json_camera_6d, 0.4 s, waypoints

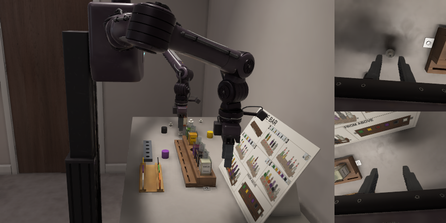R 177 141 885, -3 96 27, -7 27 -96, 50. L 70 83 1578, -2 96 27, 8 28 -96, 32. Base. Camera 1432, 3 -96 -27
{"right": {"position": [0.177, 0.141, 0.885], "rotation": [0.997, 0.048, -0.062, -0.072, 0.270, -0.960], "gripper": 0.050}, "left": {"position": [0.070, 0.083, 1.578], "rotation": [0.997, 0.003, 0.079, 0.076, 0.276, -0.958], "gripper": 0.032}, "base": [0.000, 0.000, 0.000]}

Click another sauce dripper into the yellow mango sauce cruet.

{"right": {"position": [0.178, 0.142, 0.885], "rotation": [0.997, 0.048, -0.060, -0.071, 0.271, -0.960], "gripper": 0.050}, "left": {"position": [0.070, 0.107, 1.585], "rotation": [0.997, 0.002, 0.079, 0.075, 0.275, -0.958], "gripper": 0.032}, "base": [0.000, 0.000, 0.000]}
